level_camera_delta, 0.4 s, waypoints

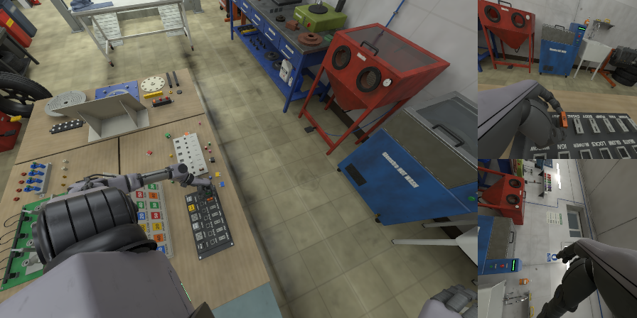R 507 494 -138, 95 30 -3, 19 -52 84, 96, tips 15 -12 123, 26 105 124, 5 106 125, -16 106 122, -40 102 103. L -160 858 239, 28 70 -65, -85 -13 -51, 12, tips 13 -28 124, 22 -65 125, 5 -45 63, -12 -43 56, -28 -40 51. Base. Camera 1763, 0 87 49, 100 0 0

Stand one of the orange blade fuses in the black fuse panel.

R500500500t500500500r500500500 L499504498500500500488t505472490i498526489m500500500r500500500l500500500 B500500500
